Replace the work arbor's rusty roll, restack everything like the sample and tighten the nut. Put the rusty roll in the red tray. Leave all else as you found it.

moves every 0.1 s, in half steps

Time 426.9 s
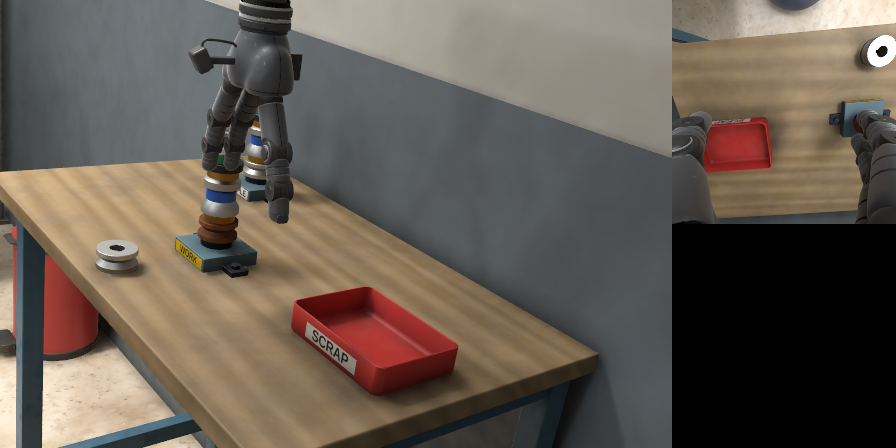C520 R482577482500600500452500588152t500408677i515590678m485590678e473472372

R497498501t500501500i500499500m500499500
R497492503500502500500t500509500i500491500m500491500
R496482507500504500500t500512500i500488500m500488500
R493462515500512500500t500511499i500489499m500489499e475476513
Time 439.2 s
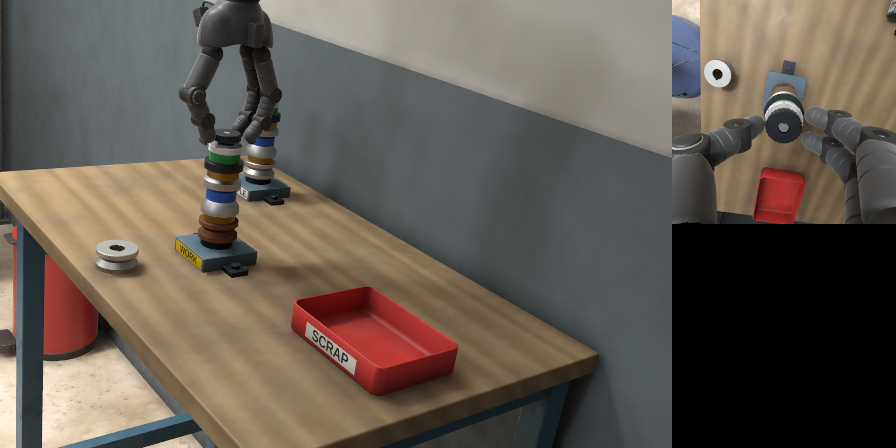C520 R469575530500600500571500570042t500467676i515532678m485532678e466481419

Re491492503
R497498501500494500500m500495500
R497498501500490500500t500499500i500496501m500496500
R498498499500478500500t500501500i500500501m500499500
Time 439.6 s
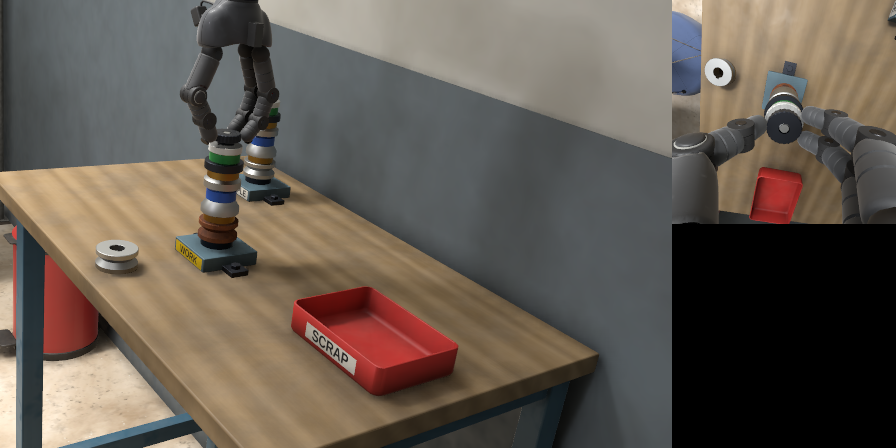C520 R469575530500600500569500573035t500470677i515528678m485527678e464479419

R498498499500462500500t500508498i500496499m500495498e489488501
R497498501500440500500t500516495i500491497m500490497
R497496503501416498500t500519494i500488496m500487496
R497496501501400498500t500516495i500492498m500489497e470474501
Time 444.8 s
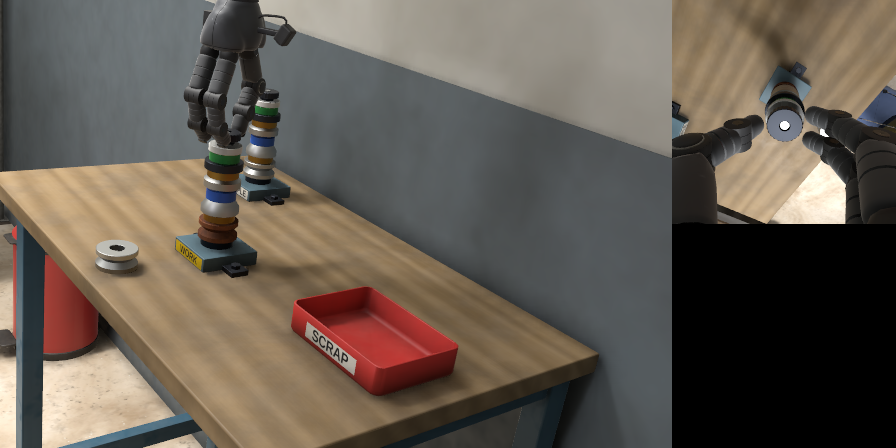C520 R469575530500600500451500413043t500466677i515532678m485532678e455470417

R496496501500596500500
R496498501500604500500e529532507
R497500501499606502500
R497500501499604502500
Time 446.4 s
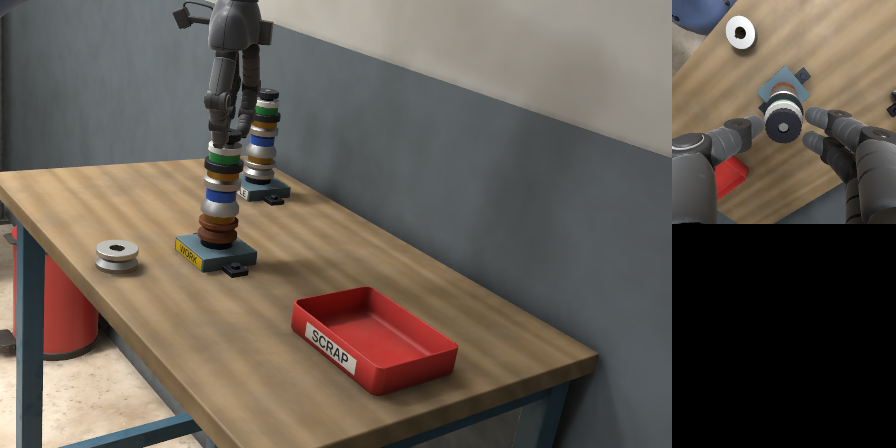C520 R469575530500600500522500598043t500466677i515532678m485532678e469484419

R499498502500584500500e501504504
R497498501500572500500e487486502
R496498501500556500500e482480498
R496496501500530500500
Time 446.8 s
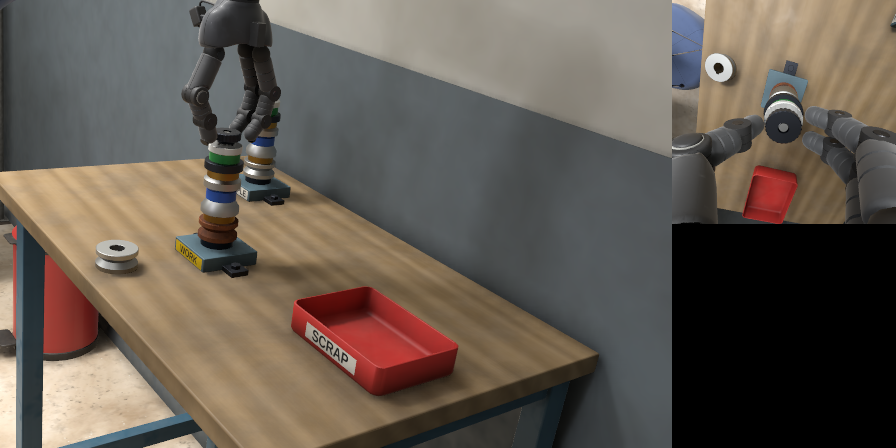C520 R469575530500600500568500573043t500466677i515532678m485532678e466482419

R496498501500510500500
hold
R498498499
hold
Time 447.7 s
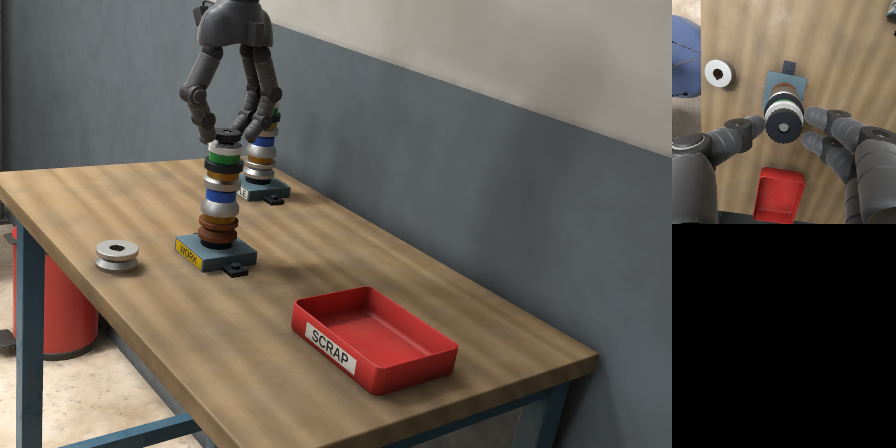C520 R469575530500600500571500571039t500469677i515530678m485530678e466481419

R496496501501492498500t500506500i500495500e485484500
R496496501500486500500t500499500i500495500m500496500e489490501
R498498499500472500500t500502499i500499500m500499500
R500498500500454500500t500508498i500496499m500495499
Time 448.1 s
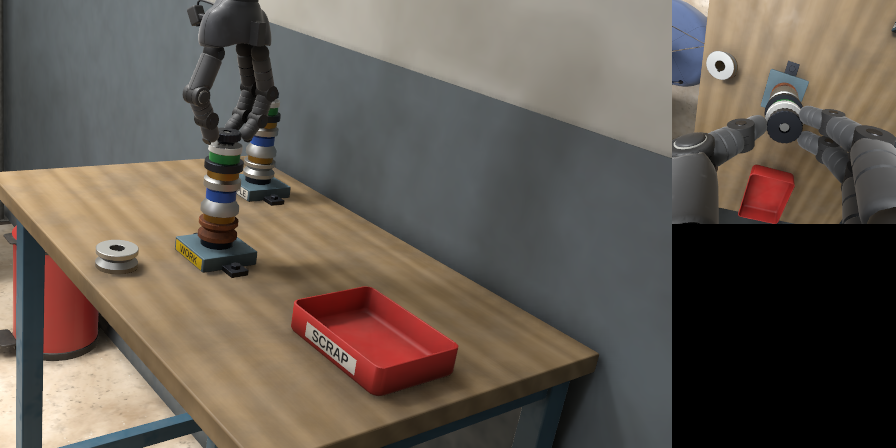C520 R469575529500600500559500581033t500470676i515526678m485527678e463477418

R497498501500428500500t500513496i500493498m500492498
R497496501500406500500t500516495i500490497m500490497
R497496501500396500500t500514495
R497496501501396498500t500515495i500491497m500490497e468472501
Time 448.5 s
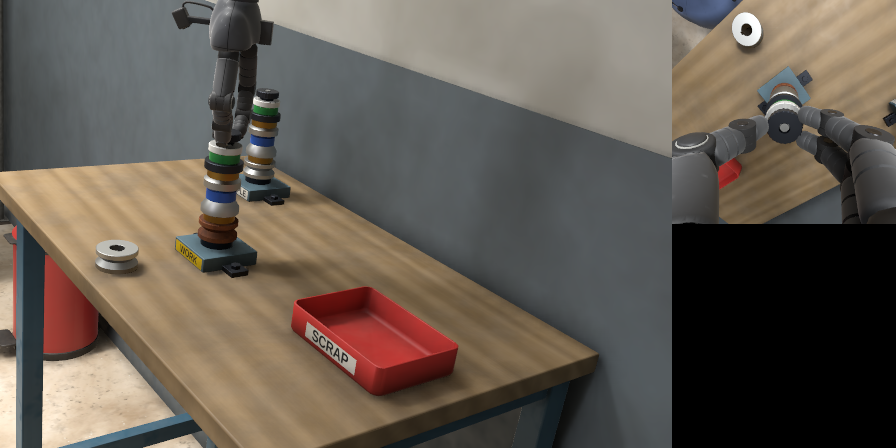C520 R469575529500600500496500600030t500472676i515524677m485525677e459473418

R497496501500394500500t500514496m500491498
R497494503500392500500i500492498m500492498e461468503
R497496503500390500500t500513496i500493498
R497496503501390498500t500513496m500493498e459468504
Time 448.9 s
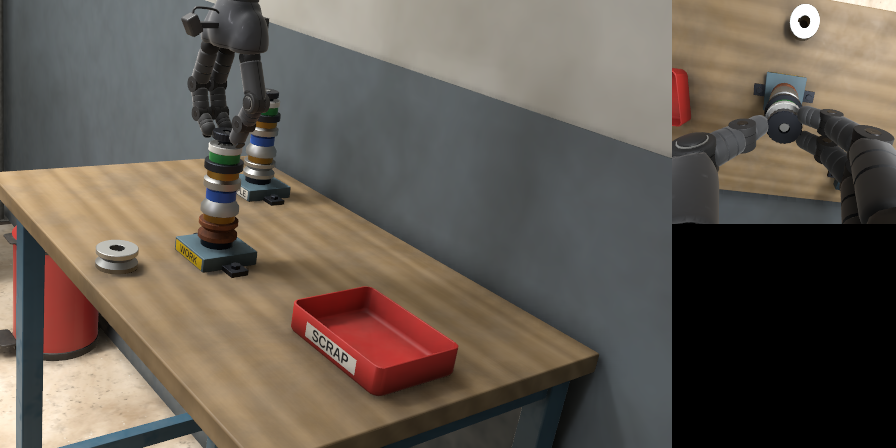C520 R469575529500600500426500567030t500472676i515524677m485525678e451466418

R497496503500390500500i500494498m500494498
R495496503500388500500t500512496e455472505
R495494503502386501500i500495498
R495494503502384501500
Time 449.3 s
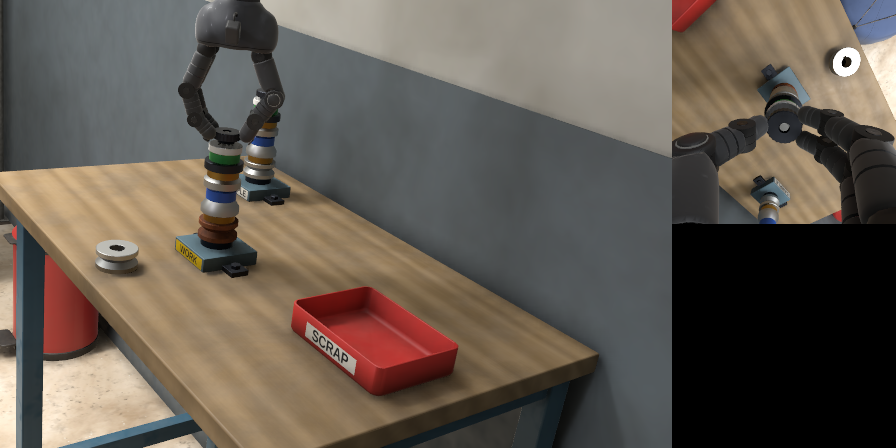C520 R469575529499600500400499492030t500472676i515524677m485525677e441460418

R495496503500384500500e450474512
R492494504501382498500i500494498
R493494502501380498500
R493494502502378501500t500513496i500493498m500493498e449482515
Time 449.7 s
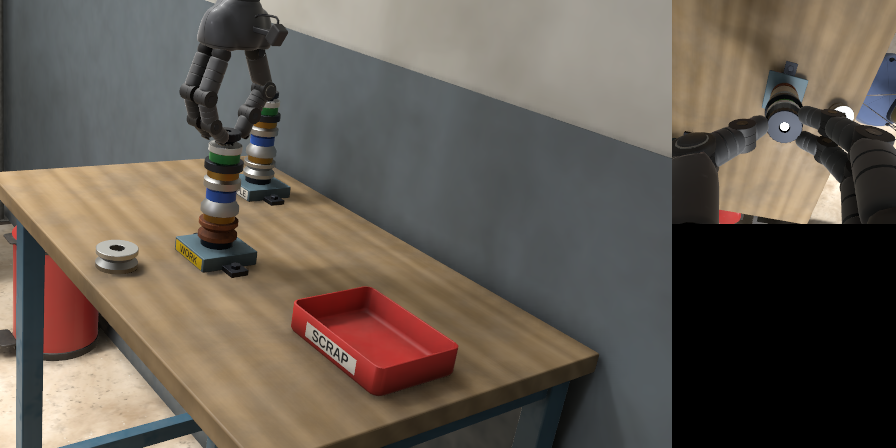C520 R469575530500600499441500419030t500472676i515524677m485524677e430454421

R493494502502380501500
R494494500500384500500
R494494500500386500500
R494494500500392500500e470494516
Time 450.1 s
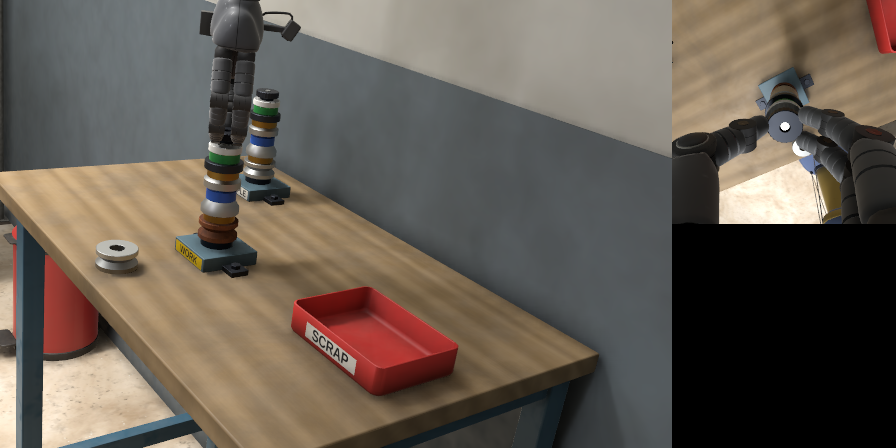C520 R469575530500600499521499402030t500473676i515525678m485525677e419451424

R494494500502398501500e489498507
R496494499502402501500e501502503
R496494499500404500500t500511497m500493498e506504502
R496494499501404498500e506504502
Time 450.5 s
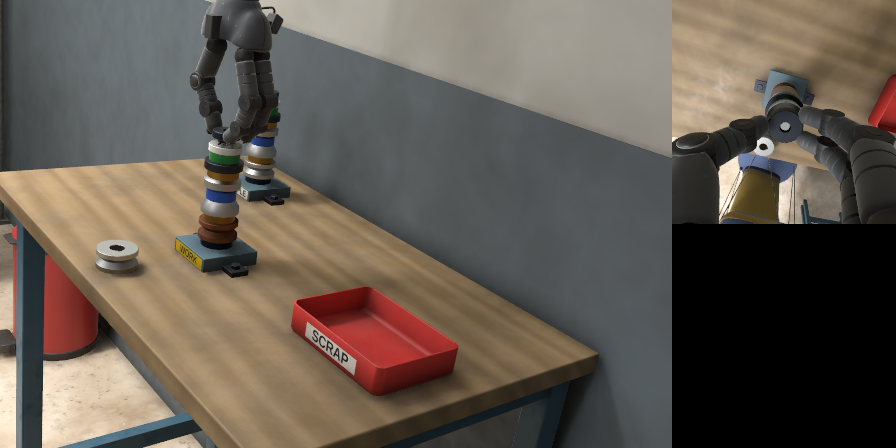C520 R469575530500600499580500440030t500473676i515525678m485525678e417450425

R496494501500404500500m500494498e506504502
R496494501500404500500t500510497i500493498e506504502
R498496499500406500500e506504502
R498494499500420500500t500509497e506502502
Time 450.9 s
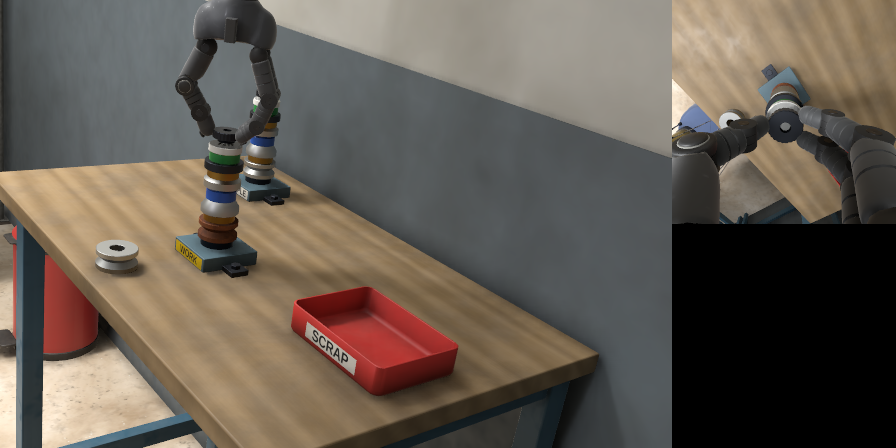C520 R469575530500600500600500505030t500473677i515525678m485525678e417450425

R497494501500440500500e506504502
R497496501500468500500
Ri500494498
hold
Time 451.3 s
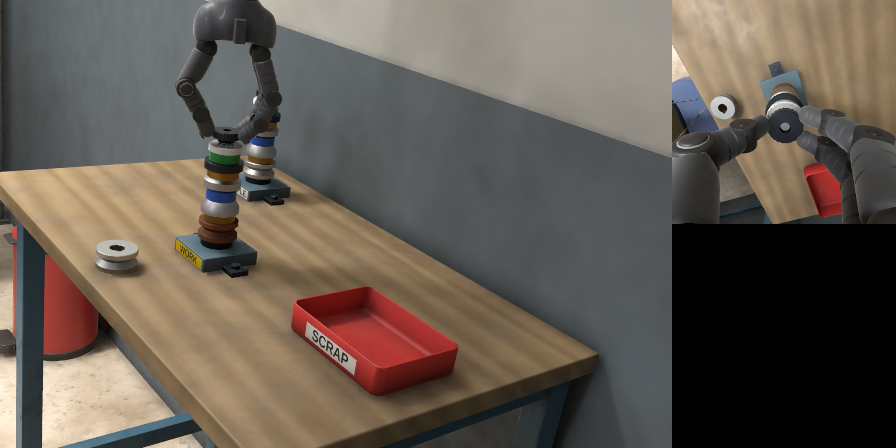C520 R469575530500600500597500525030t500473676i515525678m485525678e417450425

R497496501500500500500
Rt500506498i500496499m500496499
R497494501500504500500t500502500i500499500m500499500e513504500
R497496501500508500500t500499500i500501500m500501500e522506496
R497496501500514500500t500498500i500502500m500502500e525508495
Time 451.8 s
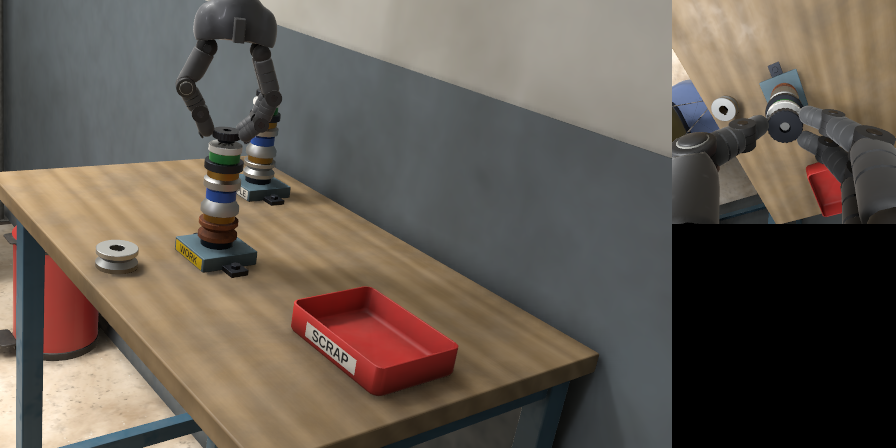C520 R469575530500600500598500521033t500471677i515526678m485527678e419450424

R497498501500522500500t500497500i500504500m500503500e529510494
R497498501500536500500t500496500i500505500m500504500e545514491
R498500499500552500500e565524487
R498500499500572500500i500503500e569528488
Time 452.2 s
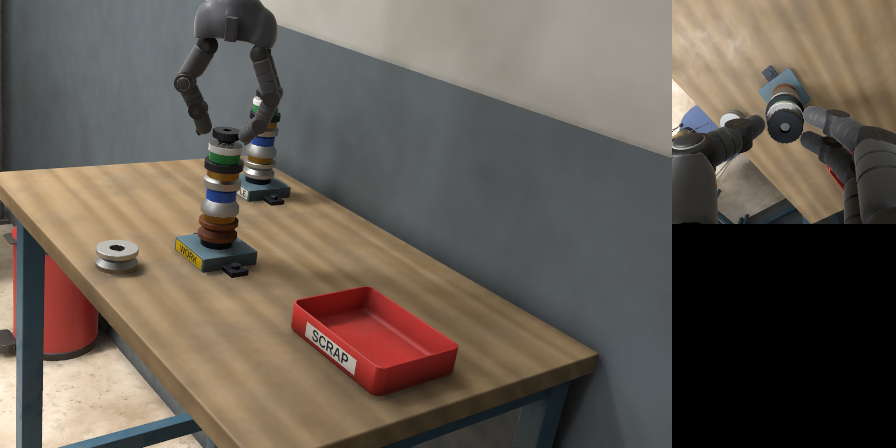C520 R469575530500600500599500490041t500467677i515531678m485530678e427453421

R498500499498584499500m500502500
R496496501498596499500
R496498501500608500500
R496498499500614500500
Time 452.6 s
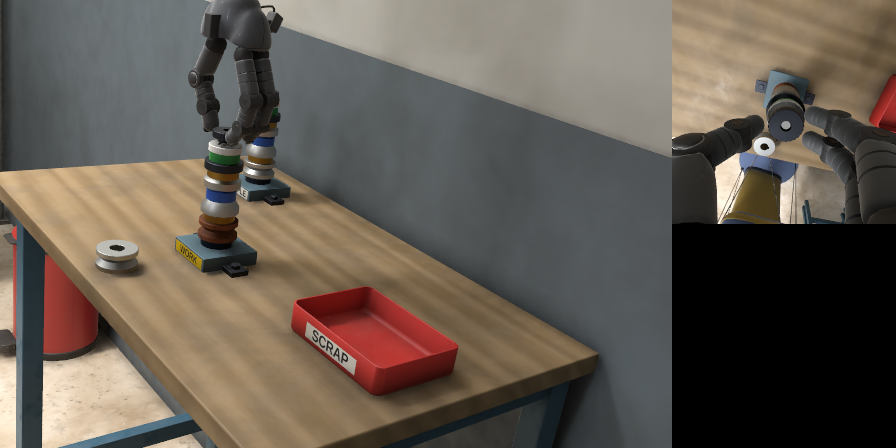C520 R469574530500600500567501425042t500467677i515532678m485532678e438458418

R498500499500614500500
R497500501498614499500
R497500501498614499500
R495498503500608500500
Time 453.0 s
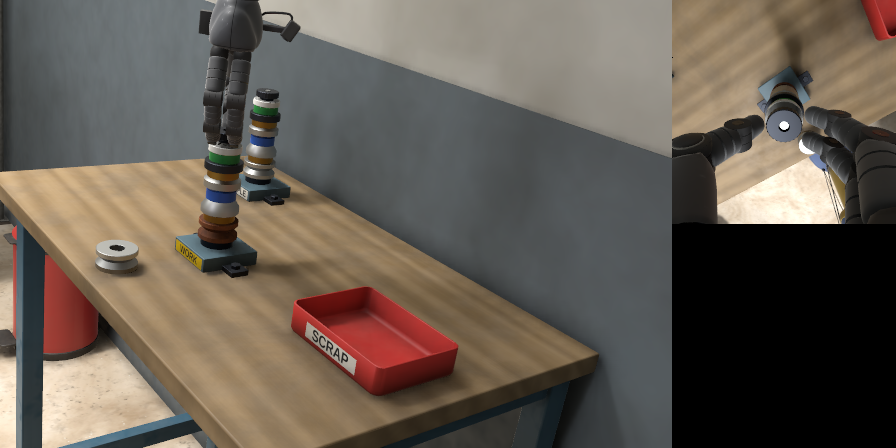C520 R469575530500600500500500400042t500467677i515532678m485532678e449465418

R496498501500598500500
R498498499500588500500e527528508
R497498501500590500500e518522510
R497498503500598500500
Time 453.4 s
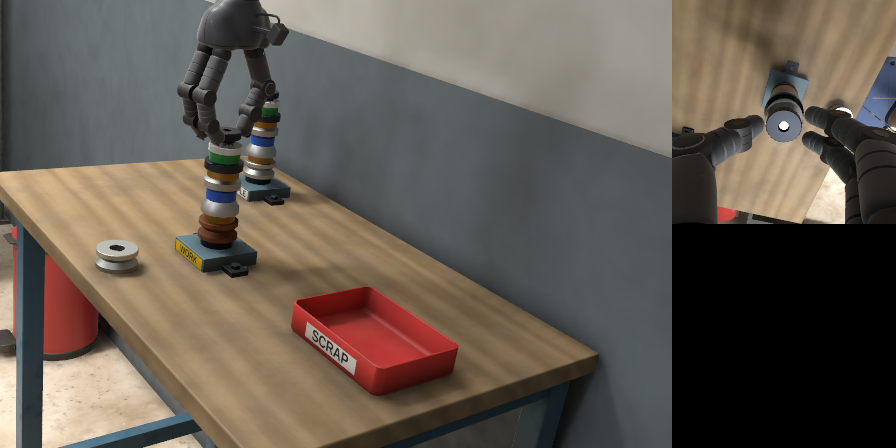C520 R469574530500600501429500429042t500467677i515532678m485532678e456470417

R496498501499604502500
R498500499499606502500e531534510
R497500501500604500500
R496498501498604499500
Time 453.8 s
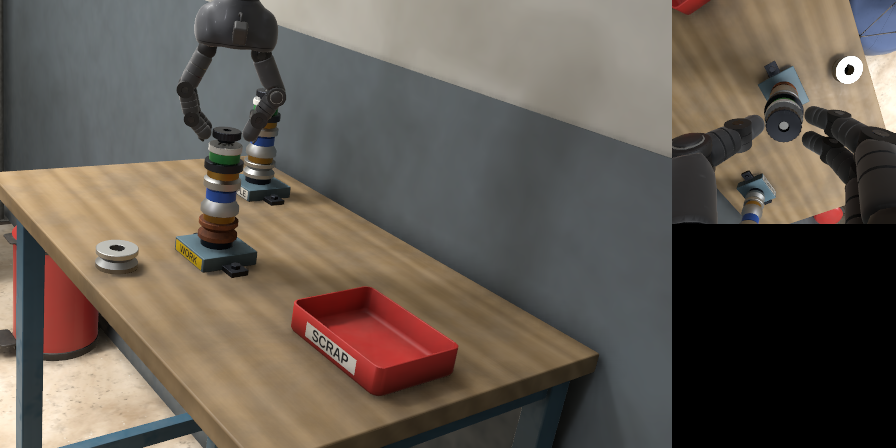C520 R469574530500600501400500498042t500467677i515532678m485532678e462476417

R496498501498604499500
R497498501500604500500e524530510
R497500501500602500500
R497498501500600500500
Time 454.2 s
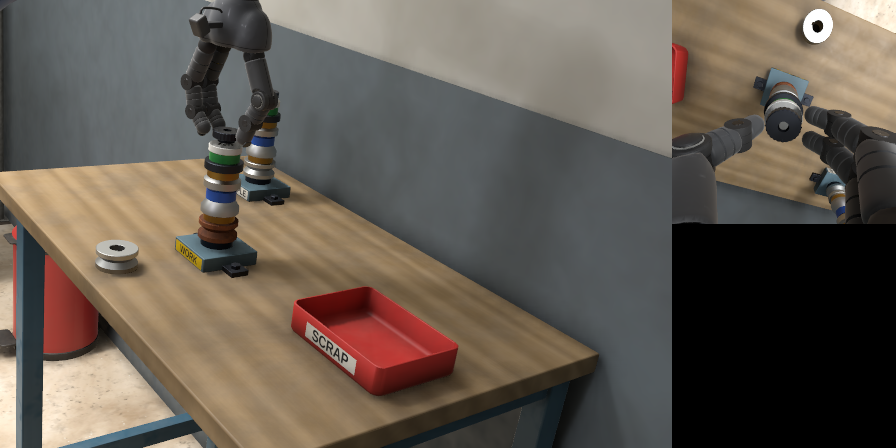C520 R469574530500600500426500567042t500467677i515532678m485532678e467482418

R496500501500596500500e503508505
R496498501500590500500e495496503
R496494499500588500500
R497498501500588500500e501504504
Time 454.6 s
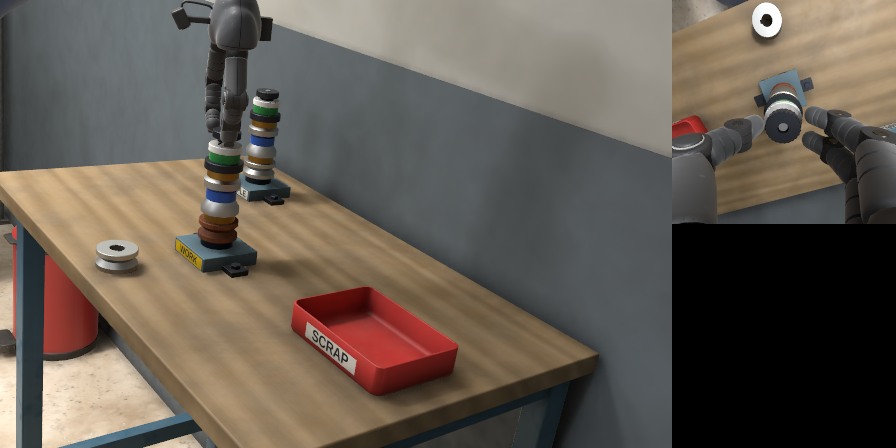C520 R469574530500600500483500599042t500467677i515532678m485532678e469484419

R500500500500588500500e495498503
R496496501500588500500
R496498501500588500500e507512504
R497500501500584500500e499502504
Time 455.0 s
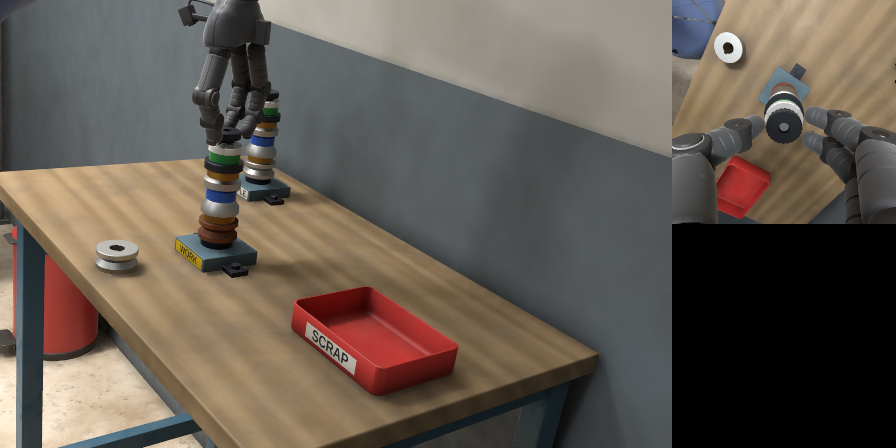C520 R469575530500600500546500589042t500467677i515532678m485532678e469484419

R497498501500572500500e487486500
R496496501500552500500e484480499
R496496501500526500500
R498498499500508500500
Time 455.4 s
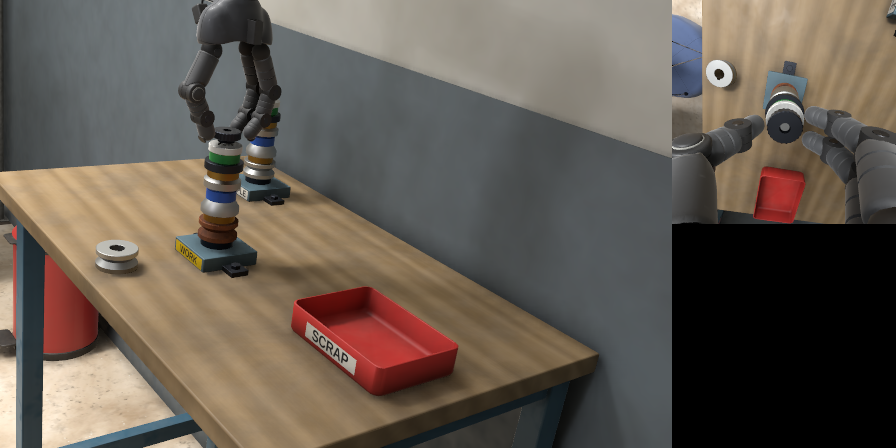C520 R469574530500600500571500570042t500467677i515532678m485532678e466481419

hold
R497498501
hold
hold
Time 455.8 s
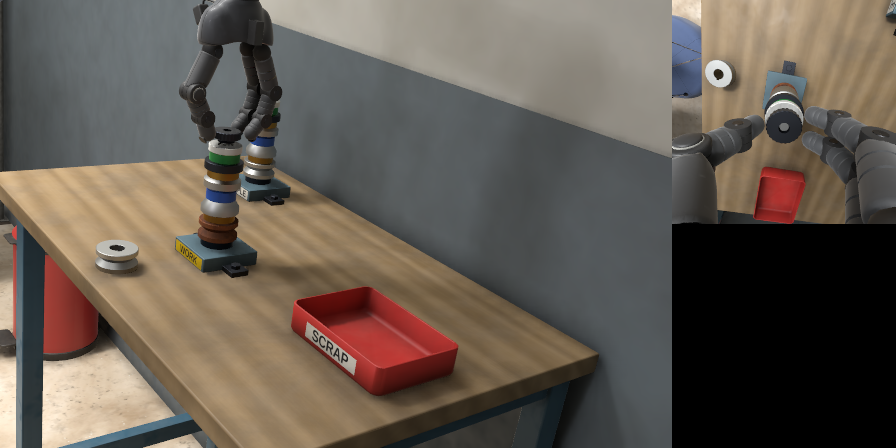C520 R469575530500600500571500570042t500467677i515532678m485532678e466481419

hold
R496498501
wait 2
R497498501t500503500i500498500m500498500e493496502
R497498501501498498500t500506500i500495500m500495500e487488502
R497498501501492498500e485484502
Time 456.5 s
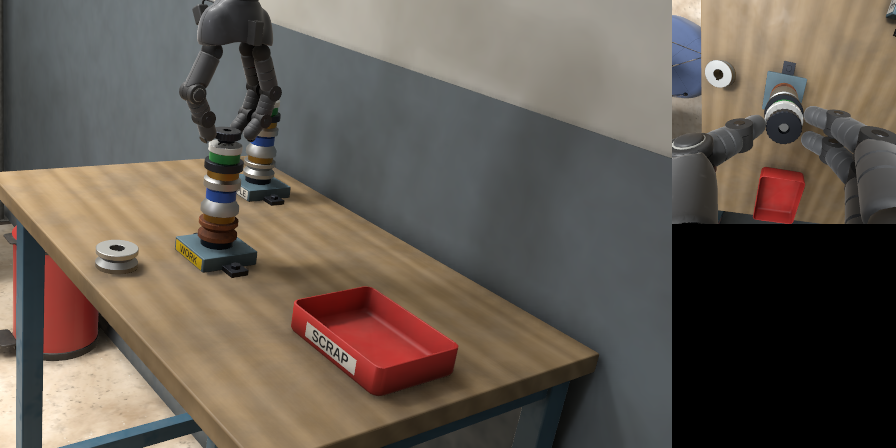C520 R469575530500600500571500570038t500469677i515530678m485530678e465479419

R497498501500484500500t500502500i500495500m500495500e489488503
R497498501500470500500t500503499i500499500m500499500
R499498502500454500500t500508498i500496499m500496499
R499498502500428500500t500514495i500493497m500493497
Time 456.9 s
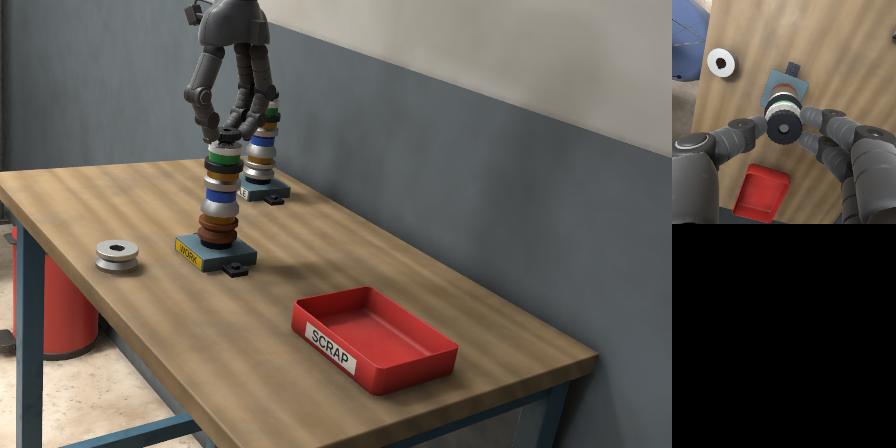C520 R469575530500600500554500584033t500471677i515526678m485527678e462477418

R500498500500406500500t500515495i500492497m500492497
R499496502500396500500t500516495m500492498
R499496502500394500500i500494499m500491498e468472501
R499496504500394500500
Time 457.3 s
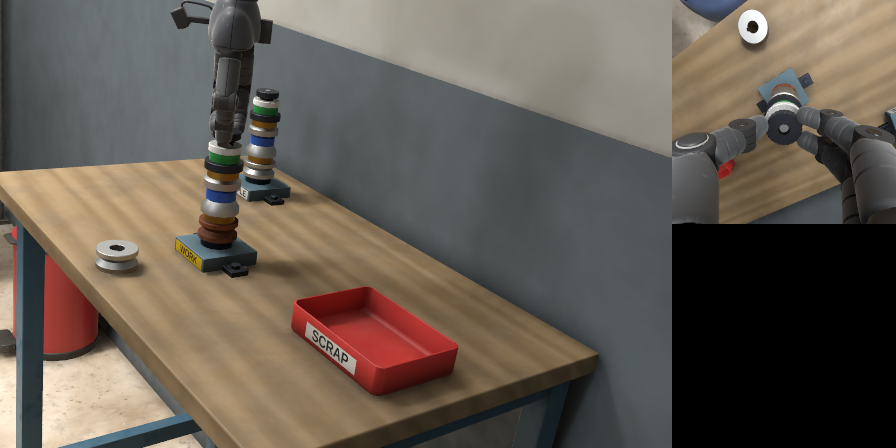C520 R469575529500600500486500599030t500472677i515523676m485526677e457472418

R499496504501392498500e462468501
R498496506503390499500t500515496i500495499m500492498
R498496506502386501500t500514496i500496499m500493498e457468503
R498496506500384500500t500514496i500497499m500494498
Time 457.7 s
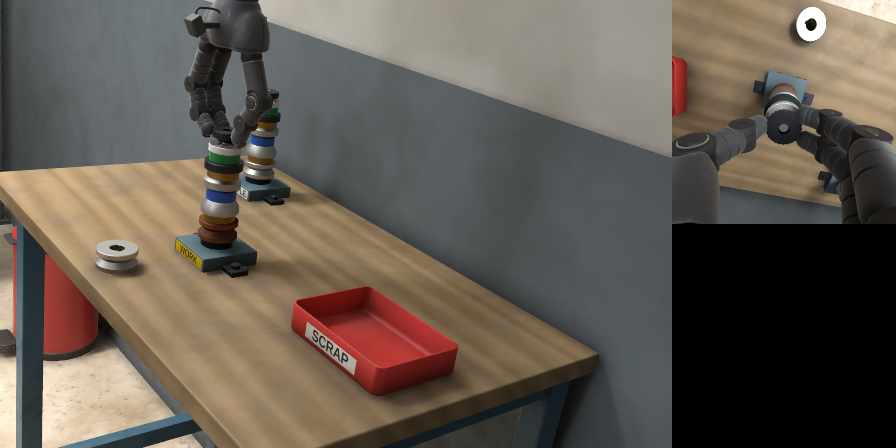C520 R469575529499600500420500559030t500471677i515522677m485525677e449464418

R496496505501384498500t500513496
R496496507503384499500t500512497i500497499m500495499
R496496507502384501500e451474510
R494496506500382500500t500511497i500497499
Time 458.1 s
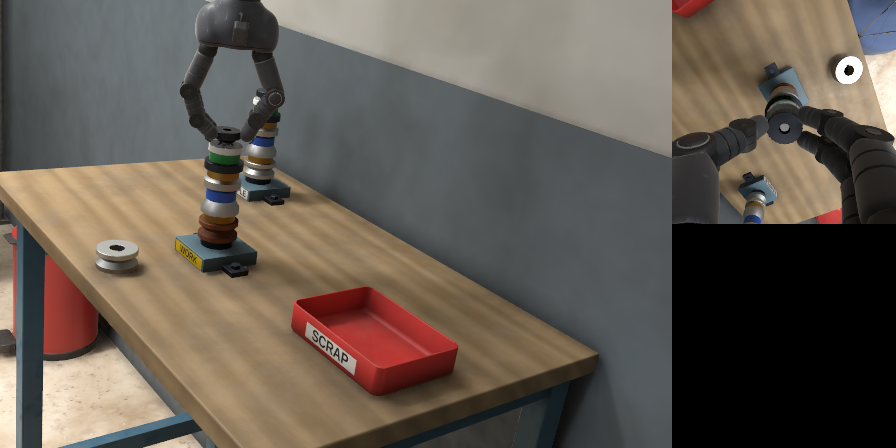C520 R470575529499600500402499480030t500472677i515524677m485526678e438458419

R492496506501380498500
R492496506503380499500t500510497
R492496506502380501500i500497499m500495499
R491496503500378500500t500509497e445484521
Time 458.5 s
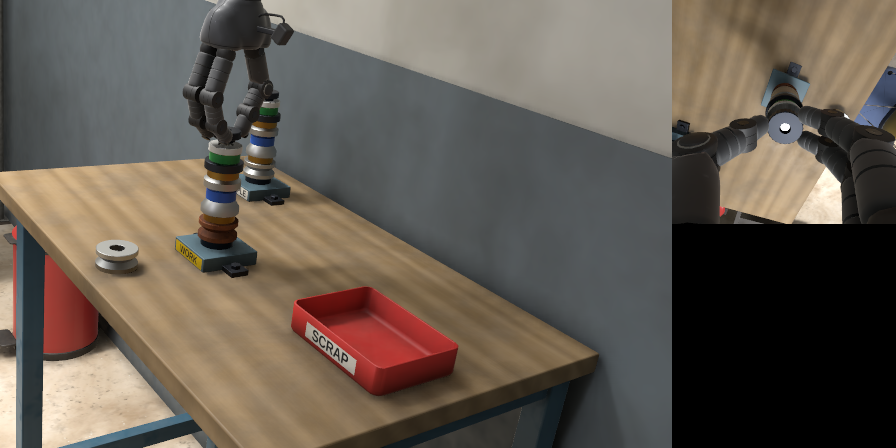C520 R470575530500600500451500413030t500472677i515524677m485527678e428453421

R491496503500382500500e445486522
R489494503500390500500
R491494501502394501500e476496511
R492496500502398501500e494500505
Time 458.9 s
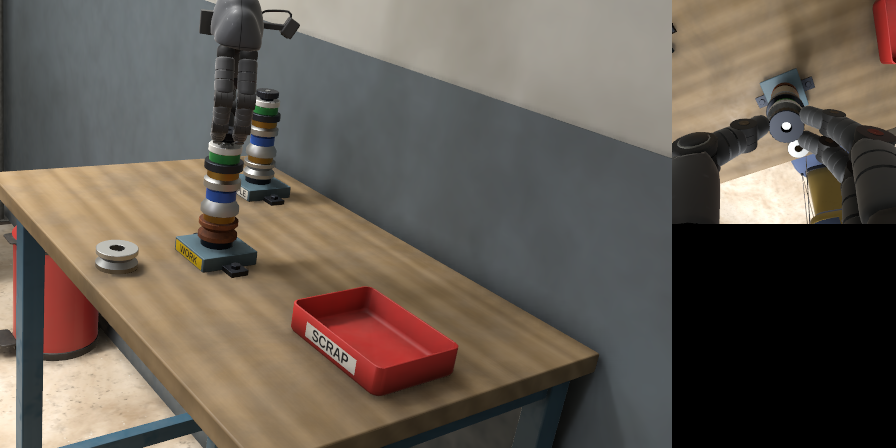C520 R469575530500600499530499405030t500474676i515527678m485527678e417450425

R496496499500402500500i500492498m500493498e506502502
R498496499500404500500e507504504
R497496501500404500500e506504502
R497496501501404498500e506504502
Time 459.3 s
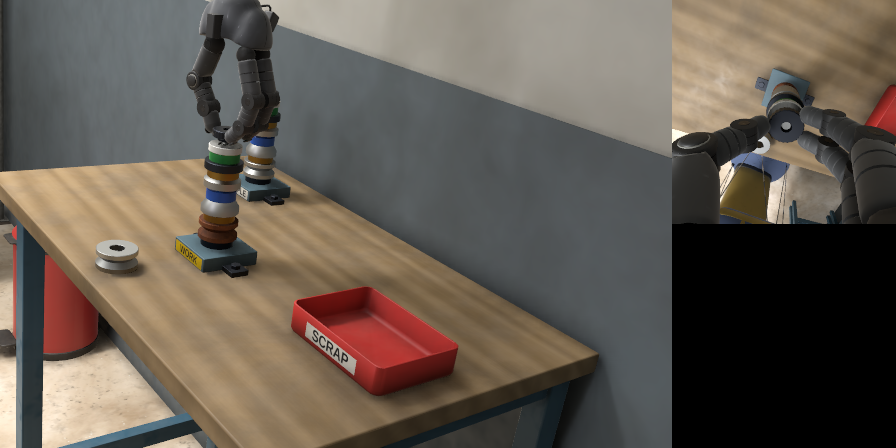C520 R469575530500600500585500448030t500473676i515526678m485527678e417450425

R497496501501404498500e505504504
R497496501500406500500e505504504
R499496502500420500500e505504506
R499496504500440500500e505504506
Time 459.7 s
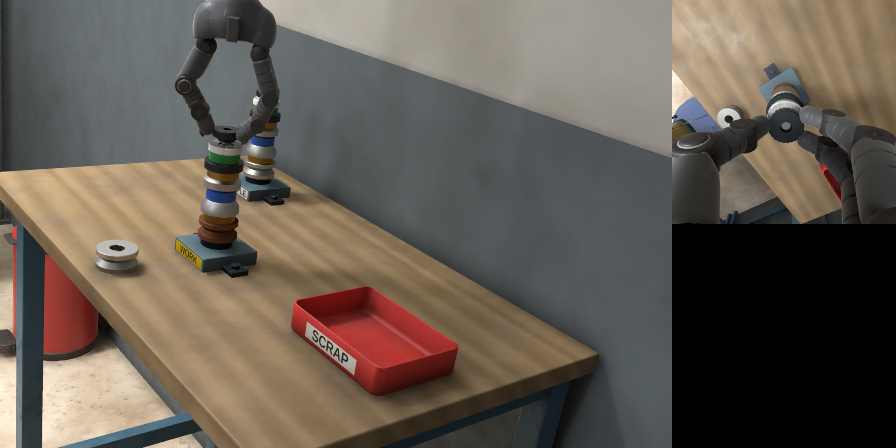C520 R469575529500600500599500511030t500473676i515526678m485526678e417450424

R499496504500468500500
hold
R497496503501498498500
hold
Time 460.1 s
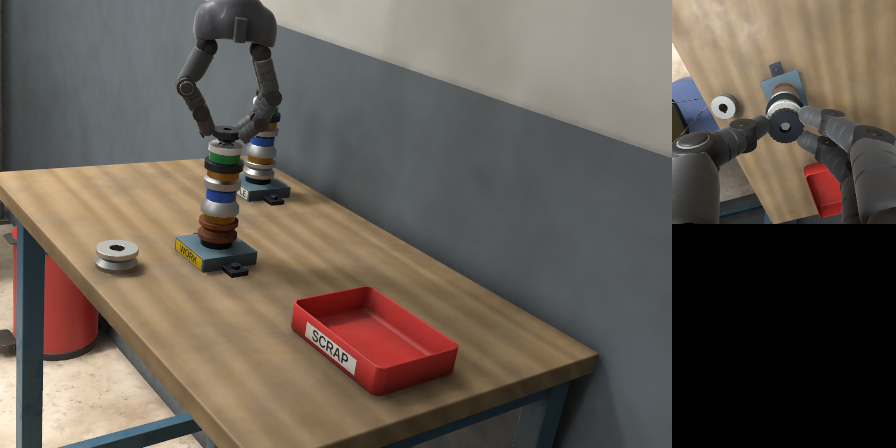C520 R469574529500600500597500525030t500473677i515525678m485526678e416450425

hold
R499496504500506500500t500506499i500496499m500496499e516508501
R499496504500510500500t500502500i500499500m500499500e524508497
R497498503500514500500t500499500i500501500m500501500e525508495
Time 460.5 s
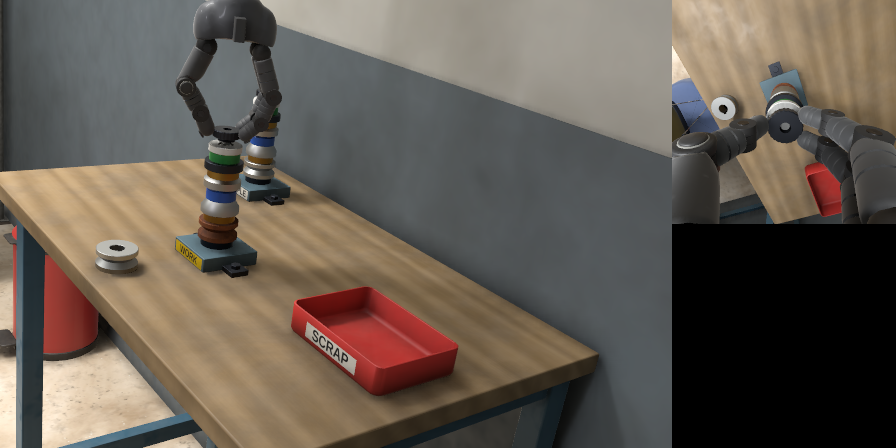C520 R469574530500600500597500523031t500472677i515525678m485526678e418450424

R497498503500520500500t500498500i500503500m500502500
R497498503500536500500t500497499i500504500m500504500e542516492
R497498501500552500500t500496500i500505500m500504500e567524486
R498500499500572500500i500504500m500504499e572528485
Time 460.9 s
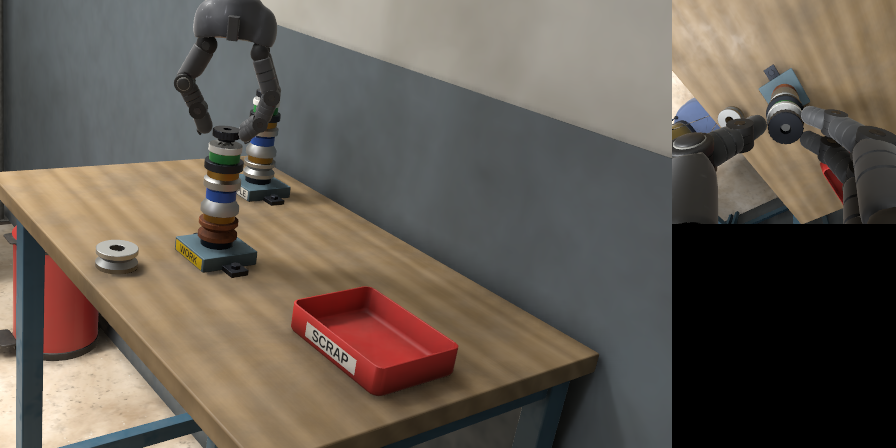C520 R469574530500600500600500498038t500469677i515529678m485530678e427453421

R498500499500584500500t500498500i500503500m500502500
R496498501498596499500m500501500
R496496501498608499500
R496500501498614499500
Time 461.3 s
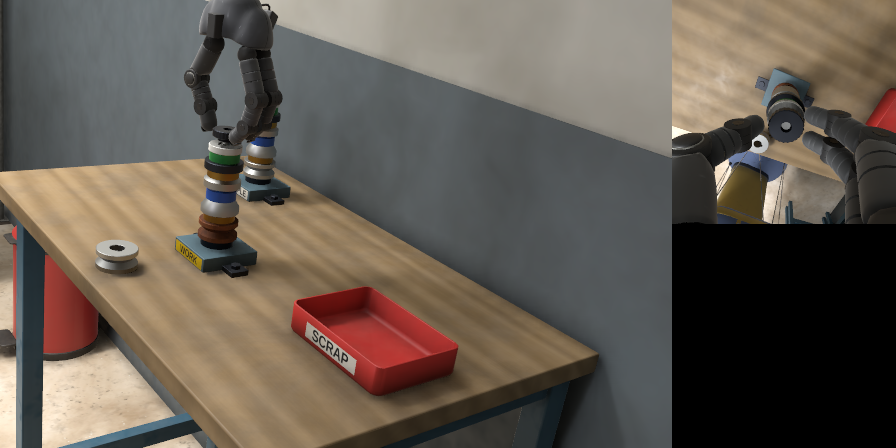C520 R469574530500600500576500435043t500467677i515532678m485532678e438457419

R498500499500614500500
R497500501500614500500
R497498501500614500500
R497498501498610499500
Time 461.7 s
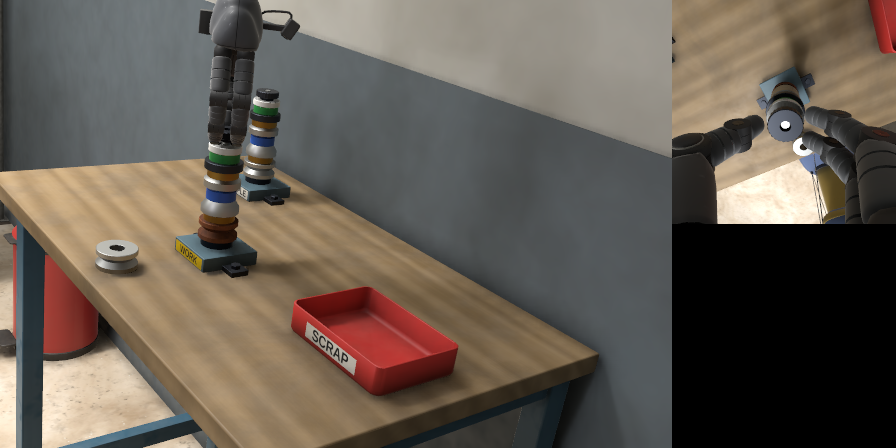C520 R469574530500600500502501400043t500467677i515532678m485532678e449464417

R497498501498600499500
R496500501500590500500
R497498501500590500500e522522505
R497498501500596500500
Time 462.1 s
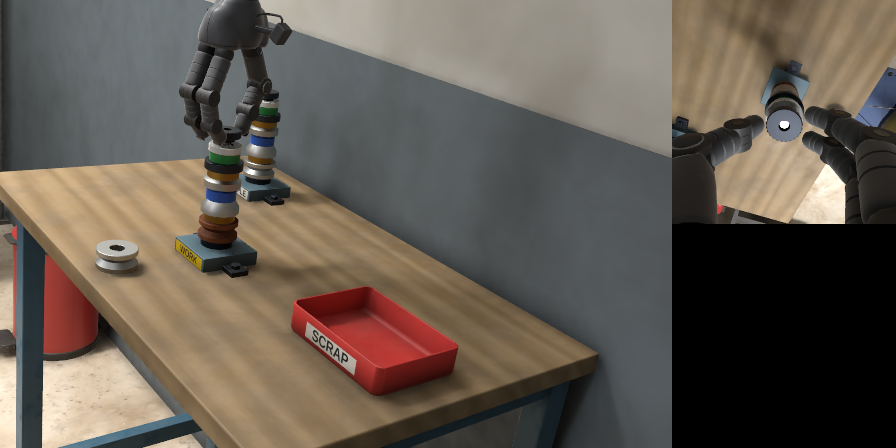C520 R469574530500600500437500422043t500467677i515532678m485532678e456470417

R496498501500604500500
R496500501500606500500e531534510
R498500499499604502500
R497498501499602502500
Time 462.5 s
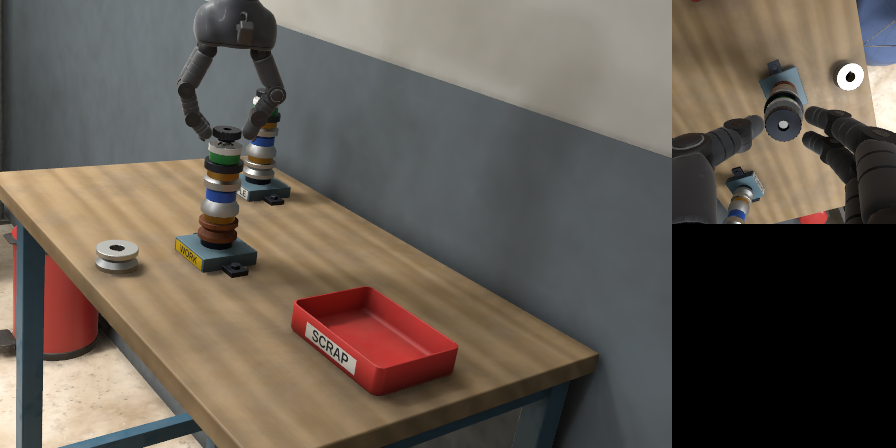C520 R469574530500600501401500487043t500467677i515532678m485532678e462476418

R497498501500604500500e524532512
R497498501498604499500
R494498500498602499500
R497500501500600500500
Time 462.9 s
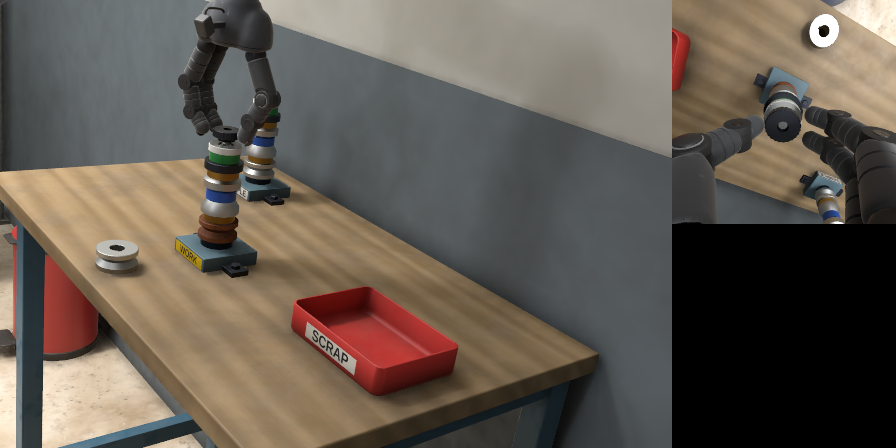C520 R469574530500600500419500559043t500467677i515532678m485532678e467483419

R497500501500596500500e505508506
R497498501500590500500e495494503
R496494501500588500500
R496498501500588500500e503506503
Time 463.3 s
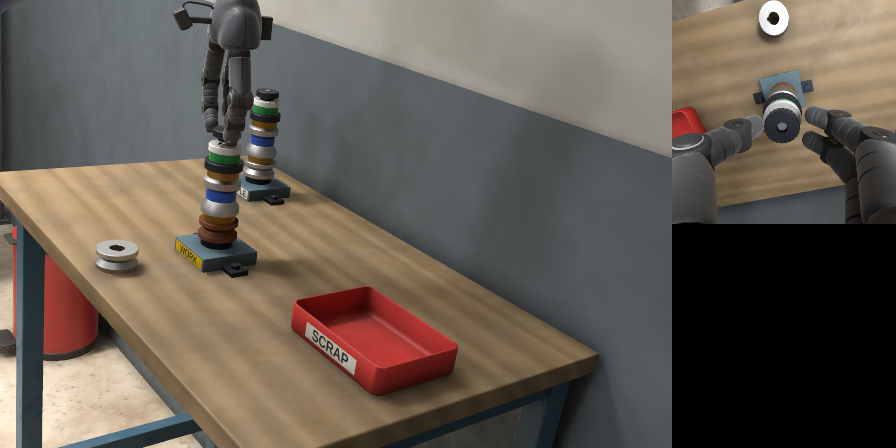C520 R469574530500600500466500594043t500467677i515532678m485532678e468484419

R500500500500588500500e495498503
R497498501500588500500
R496498501500588500500e505510504
R497498501500584500500e499502502
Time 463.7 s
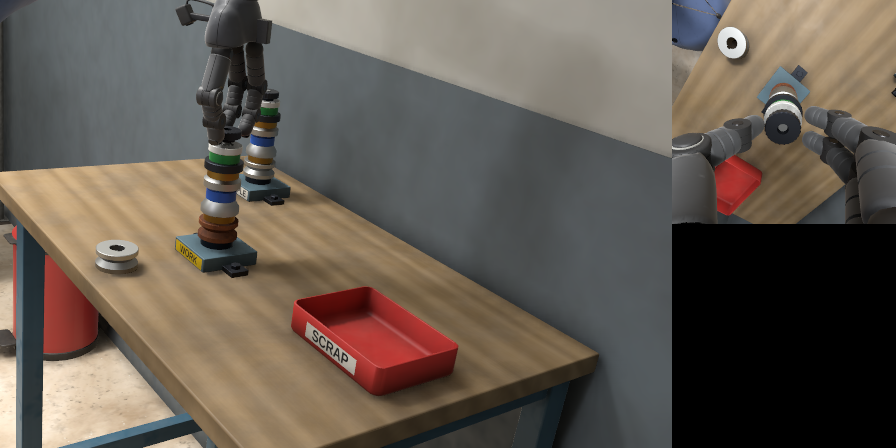C520 R469575530500600500538500593043t500467677i515532678m485532678e468484419

R496496501500572500500e489488501
R496498501500556500500e484482499
R498498499501530498500
R498498499
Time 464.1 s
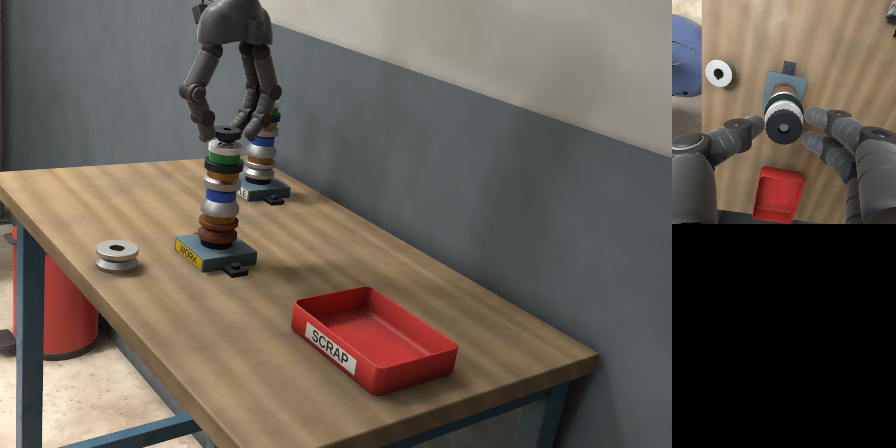C520 R469574530500600500571500570043t500467677i515532678m485532678e466481419

hold
hold
hold
Rt500502500i500499500m500498500e495496503
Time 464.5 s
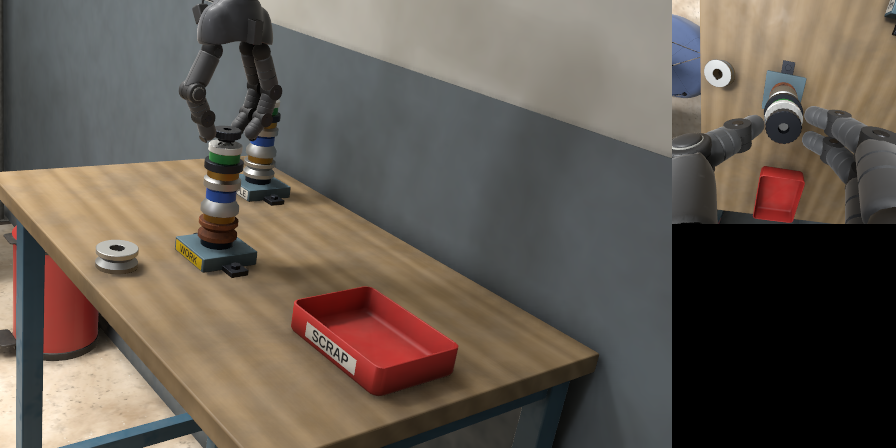C520 R469574530500600500571500570043t500467677i515532678m485532678e466481419

R496498501500498500500t500505500i500495500m500495500e489490501
R496498501500492500500t500505500m500495500e485486502
R497498501500484500500t500505500i500495500m500495500e489488503
R497496501500470500500t500499500i500495500m500495500
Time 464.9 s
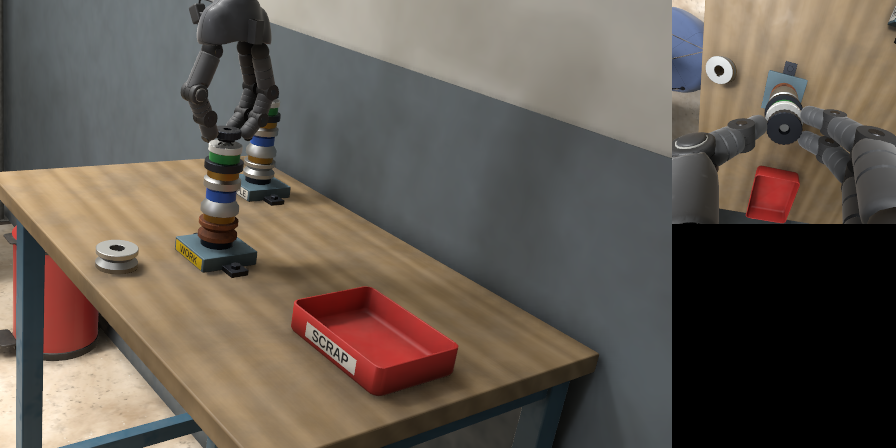C520 R469574530500600500565500576034t500470677i515527678m485527678e463478418

R499498502500454500500t500503499i500499500m500498500
R499498502500428500500t500510497i500495498m500494498
R497498501500406500500t500516495i500493497m500492497
R497496501500396500500t500516495i500493497m500492497
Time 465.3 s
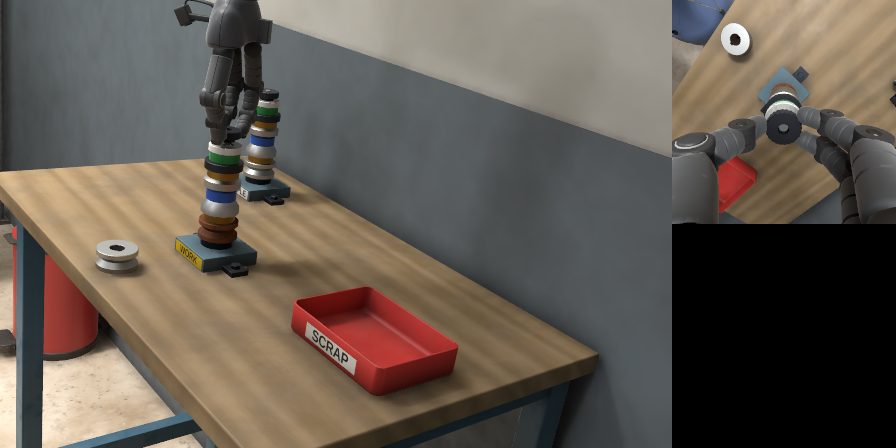C520 R469574530500600500515500599030t500471677i515523677m485525678e460474418

R497496501500396500500t500517494i500493498m500491497e468472501
R499496502500394500500t500517494i500493498
R499494504501392498500m500491497
R499496504501390498500i500492498m500490497e460470502
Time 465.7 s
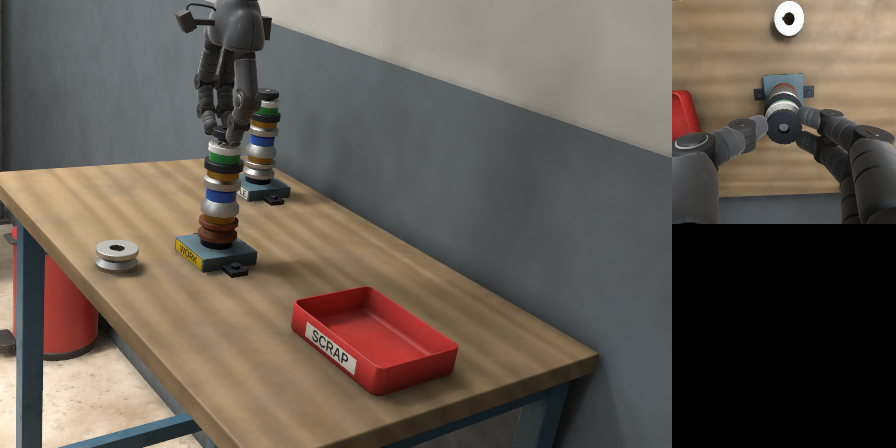C520 R469575529500600500441500581029t500472676i515523677m485524677e453468418

R497496503500388500500t500517494
R496494505500384500500e454468506
R496494505500384500500
R494494505502384501500e451470508
